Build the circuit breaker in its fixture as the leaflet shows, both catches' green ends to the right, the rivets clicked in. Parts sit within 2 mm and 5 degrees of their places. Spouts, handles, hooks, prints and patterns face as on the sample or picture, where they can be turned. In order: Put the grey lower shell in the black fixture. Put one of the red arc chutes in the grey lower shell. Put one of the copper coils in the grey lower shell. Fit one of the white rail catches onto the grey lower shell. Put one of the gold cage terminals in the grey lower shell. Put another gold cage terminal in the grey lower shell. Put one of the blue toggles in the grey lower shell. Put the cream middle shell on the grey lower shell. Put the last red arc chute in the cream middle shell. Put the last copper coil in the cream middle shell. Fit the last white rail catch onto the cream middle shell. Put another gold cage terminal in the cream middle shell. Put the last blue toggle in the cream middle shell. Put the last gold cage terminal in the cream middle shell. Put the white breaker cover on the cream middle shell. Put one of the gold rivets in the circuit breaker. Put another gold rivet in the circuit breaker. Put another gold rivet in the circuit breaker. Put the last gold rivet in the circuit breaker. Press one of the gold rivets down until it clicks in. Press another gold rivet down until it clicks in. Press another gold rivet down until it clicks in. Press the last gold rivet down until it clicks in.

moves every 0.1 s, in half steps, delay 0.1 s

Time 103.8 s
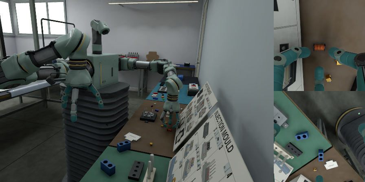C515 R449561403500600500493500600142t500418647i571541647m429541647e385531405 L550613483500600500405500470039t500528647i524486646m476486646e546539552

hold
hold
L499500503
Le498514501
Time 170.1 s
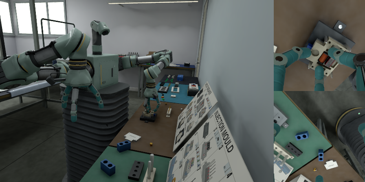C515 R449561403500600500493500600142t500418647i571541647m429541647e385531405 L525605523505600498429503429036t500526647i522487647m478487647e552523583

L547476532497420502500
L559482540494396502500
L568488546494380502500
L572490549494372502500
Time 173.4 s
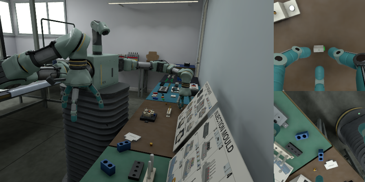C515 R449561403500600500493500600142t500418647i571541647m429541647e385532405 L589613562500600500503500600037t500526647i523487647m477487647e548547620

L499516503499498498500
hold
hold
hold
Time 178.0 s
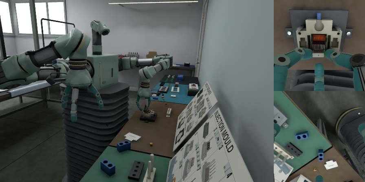C515 R449561403500600500493500600142t500418647i571541647m429541647e385531405 L514606526500600500526500403024t500520647i518489647m484491646e553532582

hold
hold
hold
Lt500499500i500501500
Lt500501500i501500500m499500500
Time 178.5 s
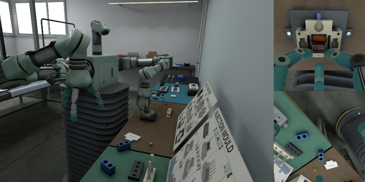C515 R449561403500600500493500600142t500418647i571541647m429541647e385531405 L514606526500600500526500403024t500520647i518489647m484491646e553532582

Lt500502500i502499500m498499500
Lt500504500i503498500m496498500
Lm497498500
Li501499500m497498500
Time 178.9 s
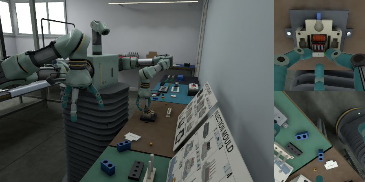C515 R449561403500600500493500600142t500418647i571541647m429541647e385531405 L514606526500600500526500403028t500522647i520488647m482490646e553532582

hold
L499496503
L499486503i500501500m499499501
L502474506
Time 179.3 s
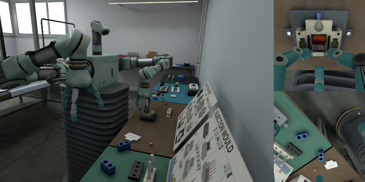C515 R449561403500600500493500600142t500418647i571541647m429541647e385531405 L514606526500600500526500403033t500525647i521487647m480488646e553532582

L511466521500496500500
L527466545500490500500
L549472576500482500500
L569480603500474500500
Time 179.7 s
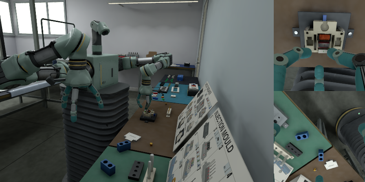C515 R449561403500600500493500600142t500418647i571541647m429541647e385531405 L516602529500600500528500404033t500524647i521488647m479487647e553529586

L584488622500468500500
L589492631500466500500
L591498634500466500500
L591500634500466500500
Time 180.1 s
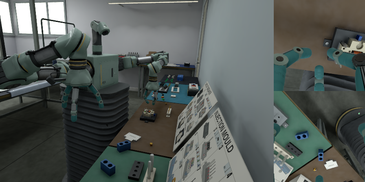C515 R449561403500600500493500600142t500418647i571541647m429541647e385532405 L530600548500600500544500410033t500524647i521488647m479487647e550528610

L591506634502466499500e436508644
L590508635502466499500
L590514632502466499500
L589518631500466500500
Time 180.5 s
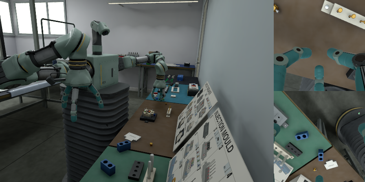C515 R449561403500600500493500600142t500418647i571541647m429541647e385532405 L544601569500600500560500420033t500524647i521488647m479487647e540530635

L585526624500468500500
L577532615501470497500
L556536587502478499500
L535534558502486499500
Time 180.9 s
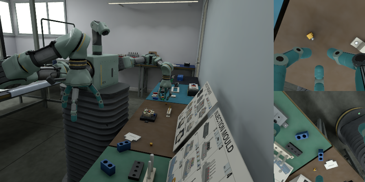C515 R449561403500600500493500600142t500418647i571541647m429541647e385532405 L558605588499600499573500432033t500524647i521488647m479487647e530534650

L516522528
L507510510
hold
hold
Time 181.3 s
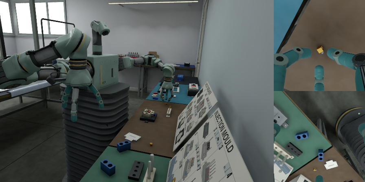C515 R449561403500600500493500600142t500418647i571541647m429541647e385532405 L561609593499600500576500435033t500524647i521488647m479487647e527537653

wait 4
L497498499
hold
hold
hold
L498508501t500496500i497502500m503502500
L498518501t500496499i495503498m505503498
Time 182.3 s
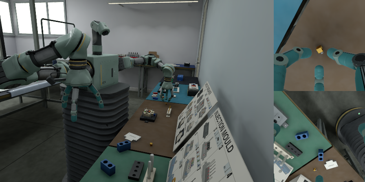C515 R449561403500600500493500600142t500418647i571541647m429541647e385532405 L561609593500600500576500435033t500524647i521488647m479487647e527537653

L498528501t500497500i497501500m503502500
L498532501t500496499i495503498m505503498
L498530501499502498500t500501500i501499500m499500500
L498526501t500501500i501500500m499500500
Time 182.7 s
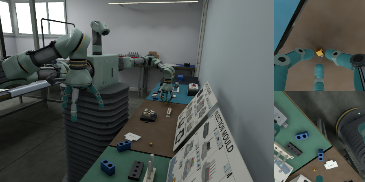C515 R449561403500600500493500600142t500418647i571541647m429541647e385532405 L561613593500600500576500435024t500520646i517490646m483490646e528538653

Li502499501m498499501
L498506501500500500500
hold
hold
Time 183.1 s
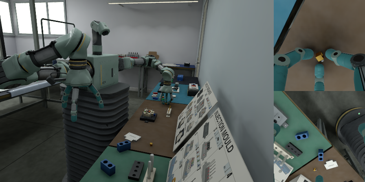C515 R449561403500600500493500600142t500418647i571541647m429541647e385532405 L561617593500600500576500435026t500521646i518490646m482490646e528539653

L498498501
hold
Lt500496500i496502500m504502500
hold
Lt500496500i496502500m505503500
Lt500496500i496502500m505503500
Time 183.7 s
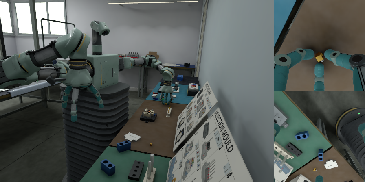C515 R449561403500600500493500600142t500418647i571541647m429541647e385532405 L561617593500600500576500435021t500518646i516491647m484491647e528539652

Lt500496500i496502500
Lt500499500i499501500m501501499
Lt500499500i498501499m502501499
Li498502499m503502499
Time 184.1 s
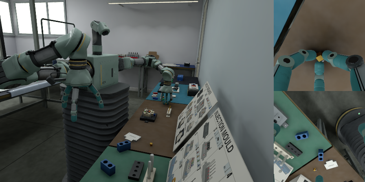C515 R449561403500600500493500600142t500418647i571541647m429541647e385532405 L561617593500600500576500435013t500515646i513492647m488493647e528539652

L498490501t500498499
L497478499500498500500i498501499
L490462488500488500500m502501499
L478448469500470500500e510478489
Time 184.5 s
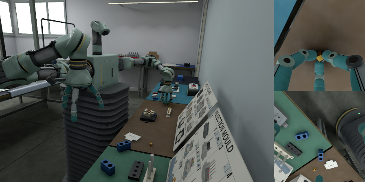C515 R449561403500600500493500600142t500418647i571541647m429541647e385532405 L561616593500600500576500435012t500515646i513493646m489494647e528539653

L462440441500446500500t500499500e525474469
L444440413500420500500
L428446389500400500500
L418456377500388500500e564514416
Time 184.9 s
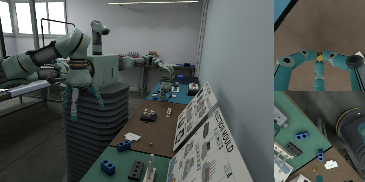C515 R449561403500600499493501600142t500418647i571541647m429541647e385531405 L557608585500600500589500455012t500515647i512493646m489494647e530535650

L415466372500382500500e572544401
L415474372500380500500
L415480372498380501500
L414486370498378501500
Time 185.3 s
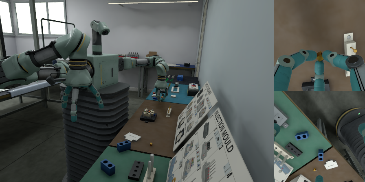C515 R449561403500600500493500600142t500418647i571541647m429541647e385531405 L544601565501600501599499515012t500515647i512493646m489494647e541539635

L415492372498380501500
L417496375498382501500
L426502389498394501500
L439510409498412501500
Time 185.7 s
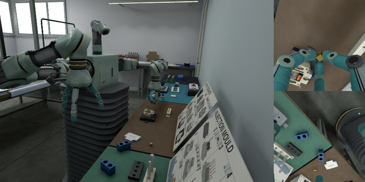C515 R449561403500600500493500600142t500418647i571541647m429541647e385531405 L531600544500600501569499572012t500515647i512493646m489494647e551546611

L457518437500436500500
L474524464500462500500
L489524486
L494518499
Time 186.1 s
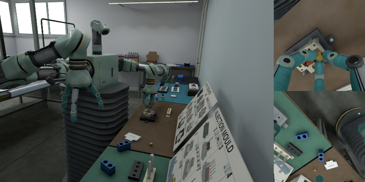C515 R449561403500600500493500600142t500418647i571541647m429541647e385531405 L522602531500600501534499594012t500515647i512493646m489494647e553552594

hold
hold
hold
hold
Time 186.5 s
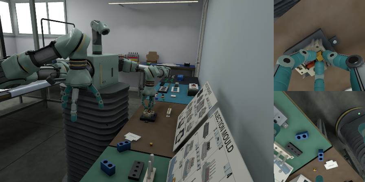C515 R449561403500600500493500600142t500418647i571541647m429541647e385531405 L522605531500600501532499595012t500515647i512493646m489494647e552554593

hold
hold
L500498504
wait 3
L498500501499498498500
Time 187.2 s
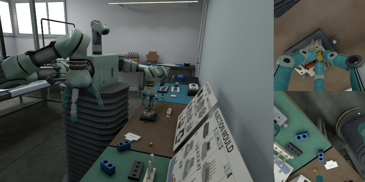C515 R449561403500600500493500600142t500418647i571541647m429541647e385531405 L522605531500600501532499595012t500515647i512493646m489494647e552554593

L499500498501496497500
L499502498
L500504500
L499504503
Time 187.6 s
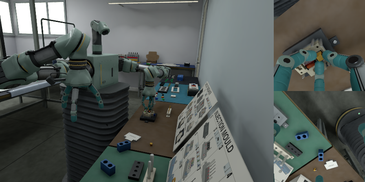C515 R449561403500600500493500600142t500418647i571541647m429541647e385531405 L522605531501600501530499595012t500515647i512493646m489494647e552555592

L499504503
L499502503
hold
hold
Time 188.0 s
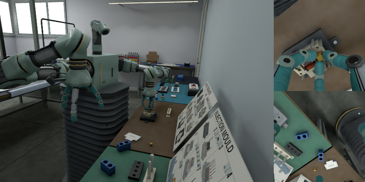C515 R449561403500600500493500600142t500418647i571541647m429541647e385531405 L522606531501600501530499595012t500515647i512493646m489494647e552555592

hold
Li499501500
Lt500499500i499500500m501500500
Lt500501500i501500500m499500500
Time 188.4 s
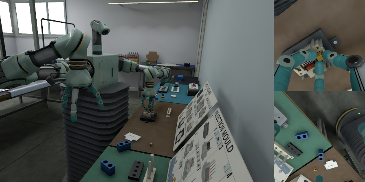C515 R449561403500600500493500600142t500418647i571541647m429541647e385531405 L522606531501600501530499595012t500515647i513493647m489494647e552555592

Lt500502500i502499500m498499500
Lt500502500
hold
L498496504m498499500
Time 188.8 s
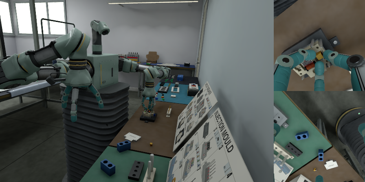C515 R449561403500600500493500600142t500418647i571541647m429541647e385531405 L522606531501600501530499595016t500517647i514492647m487493647e552555592

L498486504
L498472501
L500458493
L499452484
L500454478
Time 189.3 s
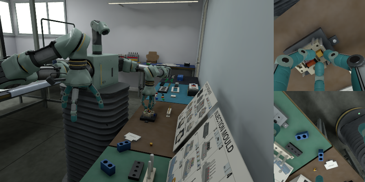C515 R449561403500600500493500600142t500418647i571541647m429541647e385531405 L522603530501600501530499595017t500517647i515492647m486492647e553553592

L501460476
L501474483
hold
L499494498
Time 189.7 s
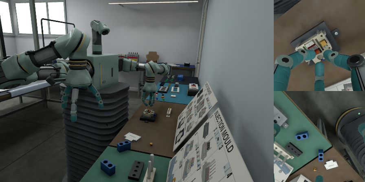C515 R449561403500600500493500600142t500418647i571541647m429541647e385531405 L522597527501600501530499595018t500517647i515492647m486492647e553549588

hold
hold
hold
B500500495
B499500481
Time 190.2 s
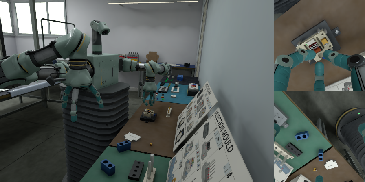C515 R449561403500600500493500600142t500418647i571541647m429541647e385531405 L522596526501600501530499595018t500517647i515492647m486492647e553548587

B498501462
B497502446
B497502439
R496496505500500500500 B497501442
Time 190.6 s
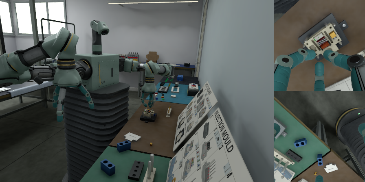C515 R436561402500600500502500600142t500418647i571541647m429541647e372531411 L520596518501600501538499592018t500517647i515492647m486492647e556548576

L500498504 B497501454
B498501473
hold
R502496503
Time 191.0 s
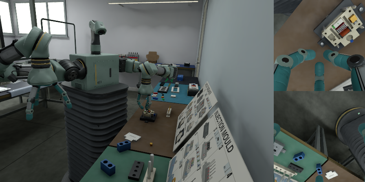C515 R416561404500600500515500599142t500418647i571541647m429541647e354531420 L515596508502600501550498586018t500517647i515492647m486492647e558548561

hold
hold
hold
hold
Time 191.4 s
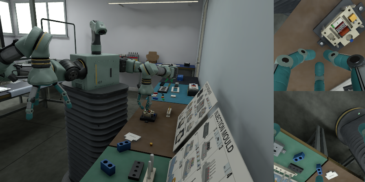C515 R417561404500600500515500599142t500418647i571541647m429541647e355531420 L515596508501600501550499586018t500517647i515492647m486492647e559548561

hold
hold
L502496503
L508486509500502500500
